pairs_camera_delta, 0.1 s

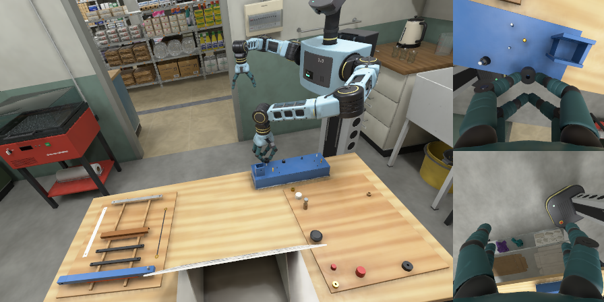R 106 -405 1405, 15 79 60, 98 -4 -18, 112, tips 19 -66 131, 19 66 131, -19 66 131, -19 -66 131. L 174 24 1047, 14 79 60, -94 29 -17, 18, tips 18 16 130, 19 -18 131, -19 -6 127, -19 6 127. Base. Camera 770, -14 -79 -60

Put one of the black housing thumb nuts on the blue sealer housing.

R: index index_x=+0 index_y=+0 index_z=+0 | L: position x=+0 y=+1 z=+1 grip=-14 thumb thumb_x=+0 thumb_y=-15 thumb_z=-6 index index_x=+0 index_y=+24 index_z=-10 middle middle_x=+0 middle_y=+10 middle_z=-5 ring ring_x=+0 ring_y=-10 ring_z=-5 | base forward=+0 left=+0 turn_left=+0.0
